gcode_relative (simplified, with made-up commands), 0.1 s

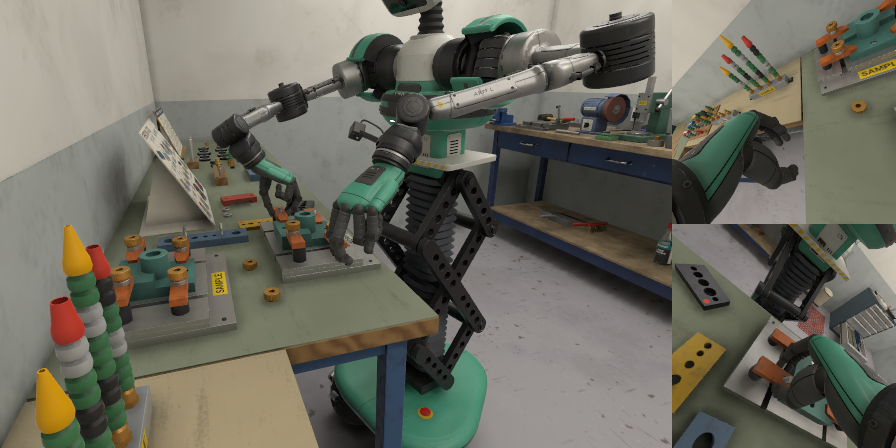R 444 -45 78, 2 1 -100, -97 25 -2, 22, tips 16 29 124, 24 66 125, 6 65 125, -10 43 56, -22 41 51. L 503 360 128, 1 0 -100, -98 -18 -1, 38, tips 15 -20 124, 24 -73 125, 6 -73 125, -10 -40 66, -22 -39 59. Base. Camera 846 840 381, -51 -79 -33, -84 54 -1

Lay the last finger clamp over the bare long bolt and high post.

T1 G91 G1 X0.0 Y0.0 Z0.0 A0.0 B0.0 C0.0 S24.3
T1 M100 (thumb) 0.2 -3.4 0.7
T1 M100 (index) 0.0 2.4 0.5
T1 M100 (middle) 0.2 2.5 0.6
